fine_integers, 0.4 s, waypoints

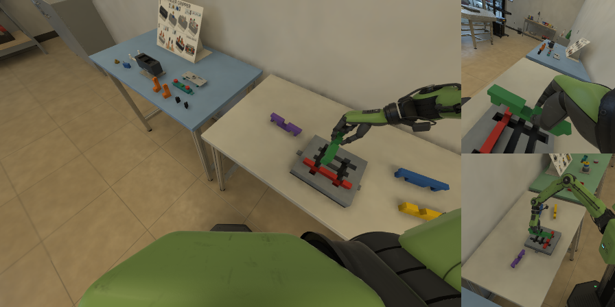R 454 -382 1002, -18 18 -97, 62 78 3, 7, tips 15 30 124, 15 61 125, 7 44 67, -10 38 59. Base. Camera 118 1 1451, 51 1 -86, 2 -100 0
45369,-38213,100187,-9554,-27420,-1582,682,1520,3024,12385,1550,6055,12513,678,4358,6680,-1001,3777,5882,0,0,0

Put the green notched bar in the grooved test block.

45469,-38158,95886,-9505,-27398,-1654,0,1856,5937,11146,2095,3243,11162,667,4349,6718,-1004,3818,5824,-4,0,2
